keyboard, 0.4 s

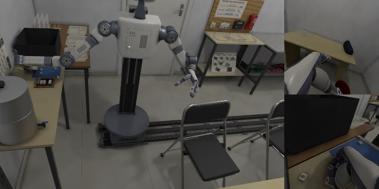R -771 950 1361, -43 86 27, 62 7 78, 10, tips 17 29 106, 18 65 108, 7 43 74, -9 40 66, -21 39 59. L 339 680 950, -60 56 -57, -65 7 76, 96, tips 15 12 123, 21 -106 124, 4 -106 125, -13 -107 122, -28 -104 102. Base. Camera 955, 8 62 78, 99 -13 0

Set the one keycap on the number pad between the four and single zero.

R> x7 thumb 0 5 0 index 0 -5 0
